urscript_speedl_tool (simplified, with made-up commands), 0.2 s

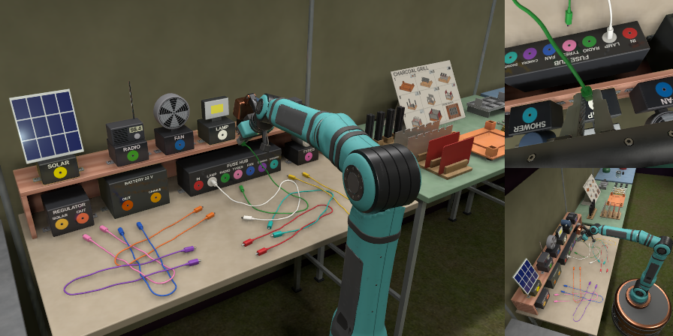R -37 602 1418, -42 68 60, -82 0 -58, 12. Base. Camera 819, 0 45 89, 100 1 0

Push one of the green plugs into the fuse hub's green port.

speedl(in_tool([0.156, 0.034, 0.157, 0.06, 0.04, 0.06]), a=5)
rq_move(254)
set_base([0.000, 0.000, 0.00])
